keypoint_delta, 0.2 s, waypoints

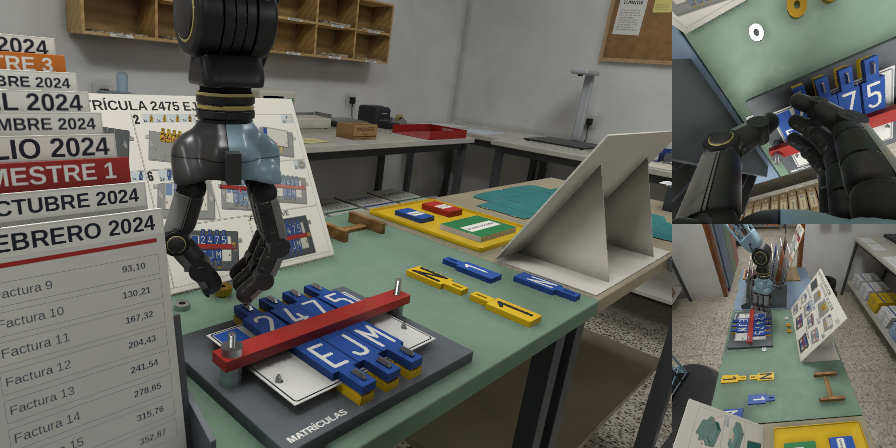R -104 241 564, 3 100 1, 95 -4 31, 11, tips 0 -19 176, 30 16 178, 0 16 179, -30 16 178. Base. Camera 335, 3 29 96, 100 -9 0

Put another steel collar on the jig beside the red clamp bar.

R475510545493500495500501502t500500500i500500500m500500500r500500500 B500500500
